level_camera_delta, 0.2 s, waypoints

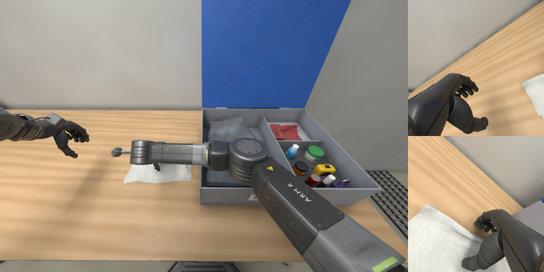R -199 511 379, 0 100 5, 1 -5 100, 74, tips 15 1 125, 21 90 125, 4 89 125, -13 90 122, -27 90 109. L -441 360 324, 0 100 0, 17 0 -99, 59, tips 15 -10 124, 21 -84 125, 4 -84 126, -12 -85 122, -28 -87 109. Base. Head 0 38. Camera 528, 0 69 73, 100 0 0

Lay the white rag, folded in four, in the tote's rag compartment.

R500496500501500500499t500502500i500501500m500501500r500501500l500501500 L500500501500500500501t500500500i500500500m500500500r500500500l500500500 B500500500 E500500
